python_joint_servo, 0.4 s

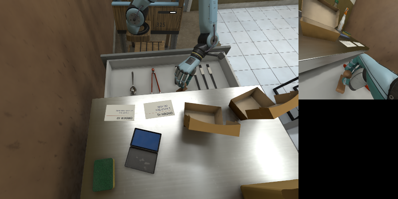R joints -79 35 -35 120 -60 47 154, 705 207 102, 40 -11 -91, 57 -75 34, 22, tips 15 27 124, 21 63 126, 4 65 126, -12 57 122, -27 58 109. Torso joints 474. Camera 1126 43 702, -48 -2 -88, -3 100 -1
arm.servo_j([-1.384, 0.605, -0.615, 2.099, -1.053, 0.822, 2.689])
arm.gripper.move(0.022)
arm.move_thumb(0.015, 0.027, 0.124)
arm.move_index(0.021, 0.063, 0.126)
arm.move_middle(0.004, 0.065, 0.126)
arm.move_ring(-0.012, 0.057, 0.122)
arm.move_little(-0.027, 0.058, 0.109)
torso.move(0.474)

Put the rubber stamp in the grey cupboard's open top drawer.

arm.servo_j([-1.376, 0.686, -0.606, 2.096, -1.057, 0.774, 2.757])
arm.gripper.move(0.008)
arm.move_thumb(0.018, 0.053, 0.115)
arm.move_index(0.020, 0.045, 0.120)
arm.move_middle(0.005, 0.054, 0.122)
